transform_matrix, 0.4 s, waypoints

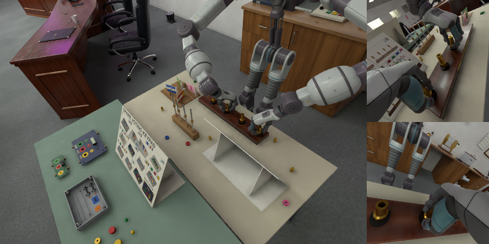R 481 113 61, 0 -1 -100, -91 42 -1, 19, tips 21 37 153, 34 75 155, 9 77 155. L 478 364 59, 0 -1 -100, -79 61 -1, 18, tips 22 -37 153, 34 -75 155, 9 -76 154. Base. Camera 1160 815 1017, -31 -61 -73, -80 58 -14
right matrix: -0.415 -0.910 0.003 0.481 -0.910 0.415 -0.010 0.113 0.007 -0.007 -1.000 0.061; gripper: 0.019; thumb: 0.021 0.037 0.153; index: 0.034 0.075 0.155; middle: 0.009 0.077 0.155
left matrix: -0.607 -0.795 0.004 0.478 -0.795 0.607 -0.007 0.364 0.003 -0.008 -1.000 0.059; gripper: 0.018; thumb: 0.022 -0.037 0.153; index: 0.034 -0.075 0.155; middle: 0.009 -0.076 0.154
base: 0.000 0.000 0.000

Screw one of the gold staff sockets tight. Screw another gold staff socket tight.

right matrix: -0.673 -0.740 0.004 0.481 -0.740 0.673 -0.004 0.113 0.000 -0.006 -1.000 0.059; gripper: 0.004; thumb: 0.022 0.045 0.151; index: 0.033 0.072 0.153; middle: 0.009 0.072 0.153
left matrix: -0.811 -0.585 0.007 0.478 -0.585 0.811 -0.006 0.364 -0.002 -0.009 -1.000 0.059; gripper: 0.003; thumb: 0.023 -0.047 0.150; index: 0.033 -0.068 0.153; middle: 0.009 -0.071 0.152
